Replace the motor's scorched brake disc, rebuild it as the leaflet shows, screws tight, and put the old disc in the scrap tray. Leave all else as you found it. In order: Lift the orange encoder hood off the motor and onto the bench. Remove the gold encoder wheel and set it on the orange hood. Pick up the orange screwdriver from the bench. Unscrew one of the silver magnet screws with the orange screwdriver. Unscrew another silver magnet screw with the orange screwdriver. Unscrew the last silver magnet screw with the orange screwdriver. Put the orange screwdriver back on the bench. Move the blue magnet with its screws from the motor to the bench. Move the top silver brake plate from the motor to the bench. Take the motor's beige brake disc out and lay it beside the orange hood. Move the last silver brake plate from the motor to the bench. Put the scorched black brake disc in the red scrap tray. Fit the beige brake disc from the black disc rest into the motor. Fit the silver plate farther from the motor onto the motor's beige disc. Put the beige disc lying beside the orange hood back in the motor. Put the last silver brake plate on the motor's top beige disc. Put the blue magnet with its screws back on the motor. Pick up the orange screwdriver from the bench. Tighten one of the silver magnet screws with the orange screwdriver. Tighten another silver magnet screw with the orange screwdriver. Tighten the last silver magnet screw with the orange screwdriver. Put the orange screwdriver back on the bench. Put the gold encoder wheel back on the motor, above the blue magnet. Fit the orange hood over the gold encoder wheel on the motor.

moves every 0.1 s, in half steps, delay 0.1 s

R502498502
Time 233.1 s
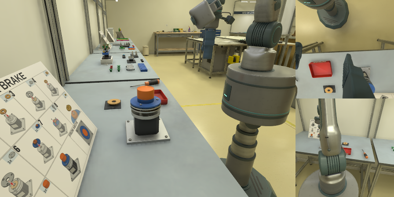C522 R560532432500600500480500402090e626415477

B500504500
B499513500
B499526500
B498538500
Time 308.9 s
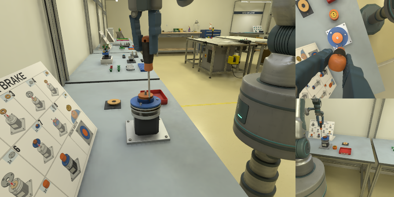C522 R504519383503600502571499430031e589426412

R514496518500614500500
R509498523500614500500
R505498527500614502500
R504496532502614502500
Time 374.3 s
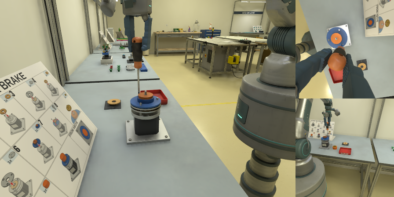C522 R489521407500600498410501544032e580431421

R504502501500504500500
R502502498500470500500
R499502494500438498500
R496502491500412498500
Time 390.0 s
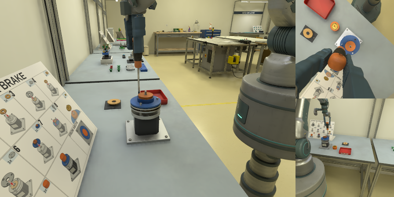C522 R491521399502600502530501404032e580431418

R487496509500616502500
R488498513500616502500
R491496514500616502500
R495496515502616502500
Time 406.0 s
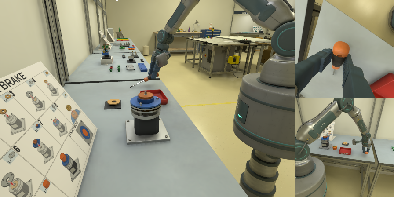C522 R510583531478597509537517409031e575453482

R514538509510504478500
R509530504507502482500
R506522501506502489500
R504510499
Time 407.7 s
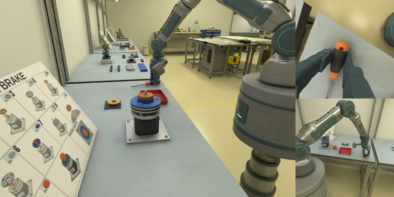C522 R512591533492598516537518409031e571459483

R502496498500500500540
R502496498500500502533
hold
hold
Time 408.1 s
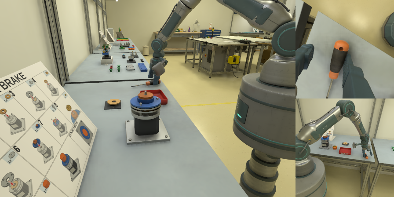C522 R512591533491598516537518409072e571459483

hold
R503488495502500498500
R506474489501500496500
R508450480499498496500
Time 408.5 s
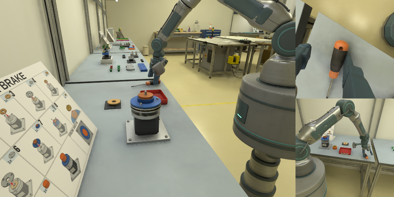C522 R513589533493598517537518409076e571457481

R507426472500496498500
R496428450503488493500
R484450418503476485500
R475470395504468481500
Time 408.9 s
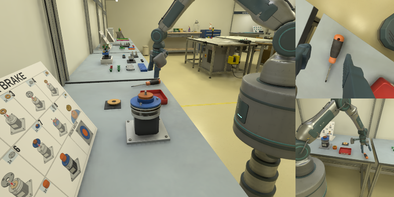C522 R512576522497598517547517413076e573448472

R478478386508464478500
R483480385510462478500
R486480387512460477500
R488478386514458477500
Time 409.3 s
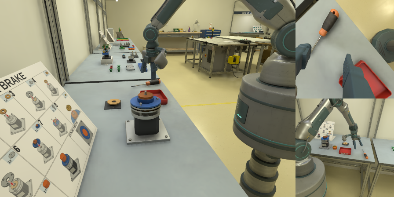C522 R507572497507596525572513432076e569444456

R490476386516458477500
R492472387518458478500
R493470389520456480500
R494470389523456483500
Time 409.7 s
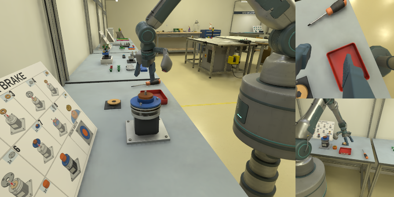C522 R505566472511590542592507461076e567442438

R497470391526454485500
R495466391528454486500
R495464391528454488500
R495462391529456492500
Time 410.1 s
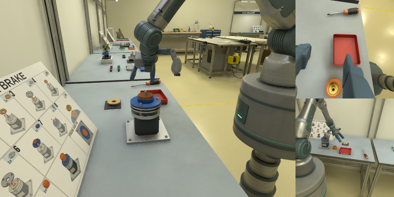C522 R503559448501578562600502496076e569440418

R497462393528456497500
R497464393528456499500
R499464392529456500500
R502466396527460503500
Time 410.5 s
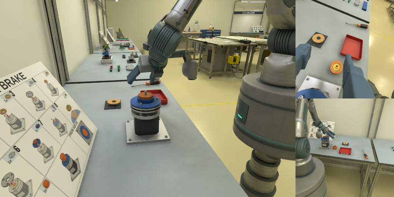C522 R502552423478563575595497530076e575440401

R503468404522464506500
R503474424518472507500
R504480446513480506500
R504490471507488503500
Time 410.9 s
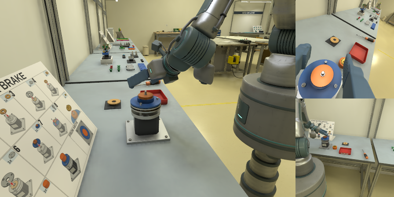C522 R503546406459551576587496549076e580440390

R502494491
R502496502
hold
hold
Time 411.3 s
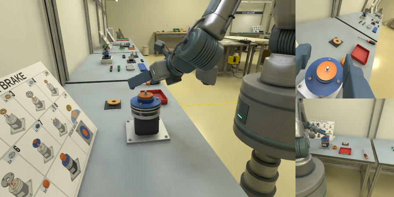C522 R503546404458550576586495551076e581440390

R502514500
R502530500
R500540498
R498542498
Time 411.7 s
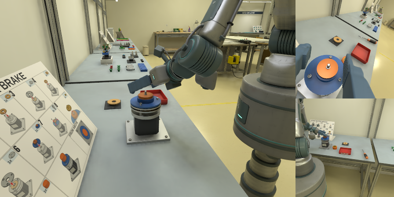C522 R503552404458550576586495551076e578444387

R498534498
R500524500
R502510500
hold
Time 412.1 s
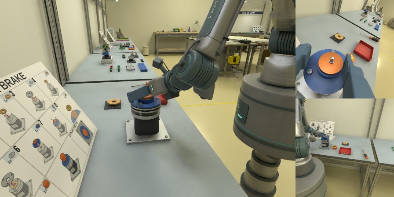C522 R502558403458550576586495551076e575448385

hold
hold
R500498502500500500469
hold
R500496502
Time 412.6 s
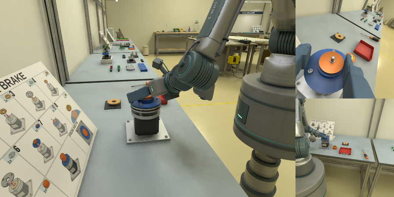C522 R502558403458550576586495551062e575448385

R502494502
R502490502
R502484502500500500500
R502480502
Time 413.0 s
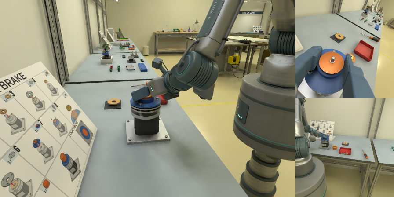C522 R502557403458550576586495551055e575447386

R502480502
R504484499
hold
hold
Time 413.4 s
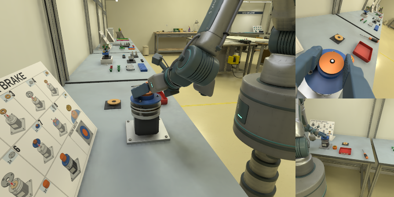C522 R502555403458550576586495551054e576446386

R502494502
R502492502
R502482502
R502472502
R502460502
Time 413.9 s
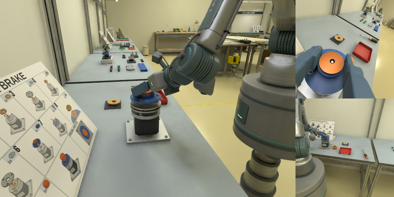C522 R502552403458550576586495551054e578444387

R504448499
R502426489498500502500
R499418474498498502500
R496452438500494502500
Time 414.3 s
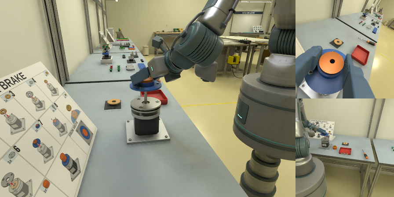C522 R501538400457551575585495552054e584437390

R494504405500492502500
R496546395500492502500
R503566404500492502500
R512578414498492502500
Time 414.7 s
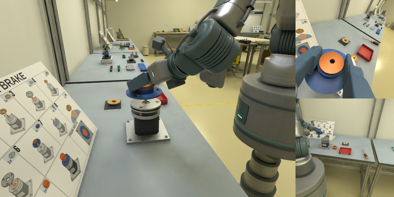C522 R501546379453550573583495556054e582447378

R517584421498492500500
R519592431498492500500
R519600443498494500500
R515602462498496500500
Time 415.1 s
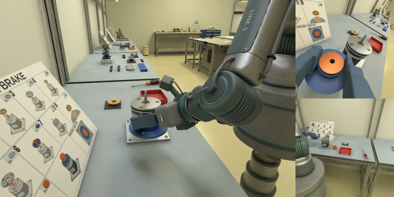C522 R504567363450550571580495560054e580463364

R510598478498496500500
R506578491
R506554499
R502530502
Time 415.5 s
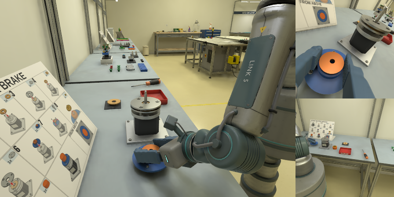C522 R505585360449550570579495561054e577477358

R502518502
R502506502
R502498502
hold
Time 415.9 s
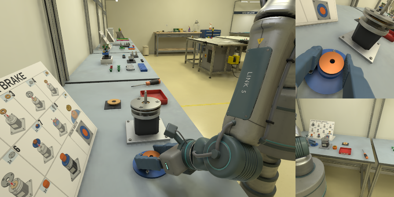C522 R505588360449550570579495562054e576479358

hold
R502498502
R502500502
hold
hold
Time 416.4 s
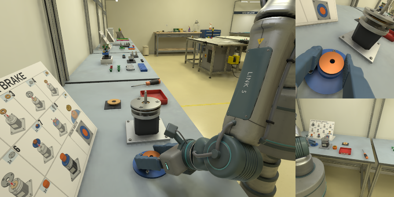C522 R505588360448550570579496562054e576479358

R502496502500500502500
hold
hold
R502496502498500500500
R502494502
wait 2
R502494502500500502500
R502496502500500500521
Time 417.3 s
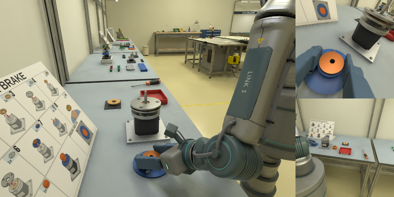C522 R505588360448550569579496562054e576479358

R502496502500500500500
hold
hold
R502496502
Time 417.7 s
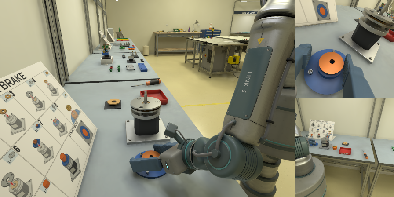C522 R505588360448550570579496562076e576479358

R505482503500500498500
R508462509
R509440515
R510426529500500502500
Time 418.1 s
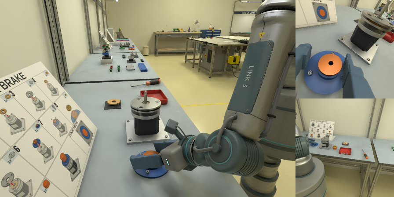C522 R506583361449550569579495562076e578472360

R515428556499500504500
R519442578497502505500
R517462578497502505500
R513478565497502505500
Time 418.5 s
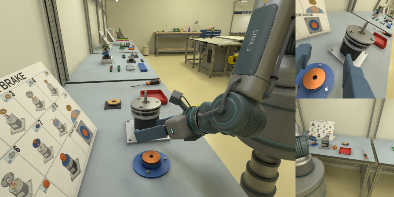C522 R509569374447550568579499562076e580457369

R503496544
R493504526
R494506511
R501500504
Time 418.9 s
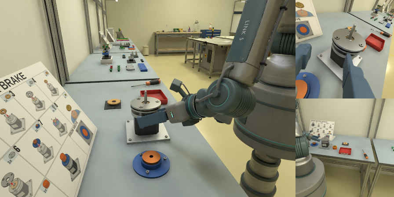C522 R508569382447550568579500561076e579455372

hold
hold
R498498509500500500460
R493496514500500500460
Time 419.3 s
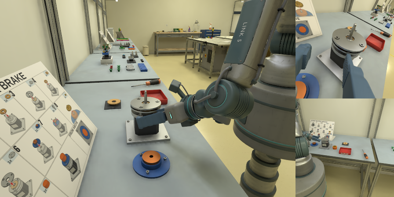C522 R508569382447550568579500561076e579455372

R496492511500500500460
R499488506500500500460
R499484504500500500472
R501482504
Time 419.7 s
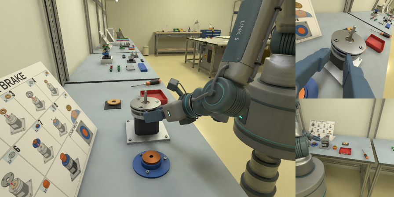C522 R507568384447550568579500561025e579454373

R501480504
R498480502
R494486499
R491494494
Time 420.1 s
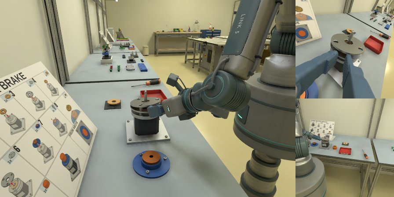C522 R507564384447550568579500561018e579452375

R495502495
R502504498
R509502492
R515500485
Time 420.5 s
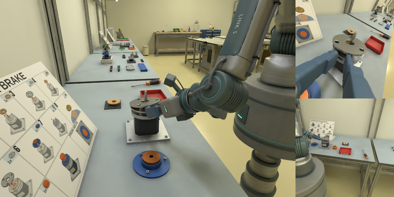C522 R505565383447550569579500561018e579453374

R522494477
R522488477502498498500
R514482487508492490500
R504478499517486480500
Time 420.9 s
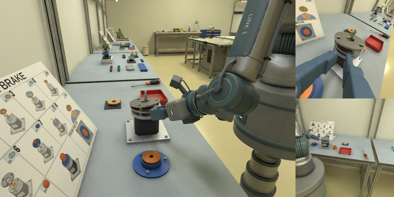C522 R509564378447550568578498563018e582453371

R499472506528476466500
R500468508538466454500
R500468510546460446500
R500470512552458441500
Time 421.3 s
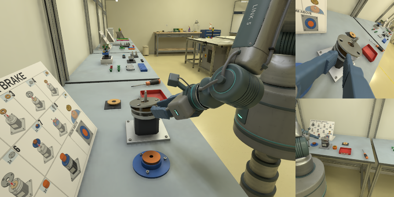C522 R509559378446549569558462572018e583449374

R500480510553456439500
R498488511554456441500
R498498511552460443500
R500504508547464448500
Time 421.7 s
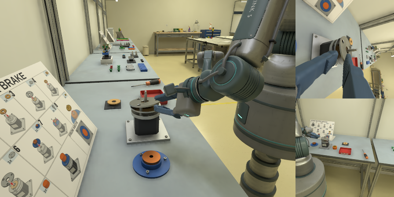C522 R508555381445546570506419558018e583448375

R501506506537472460500
R501504506525482473500
R501502504511492486500
R502500502503498495500
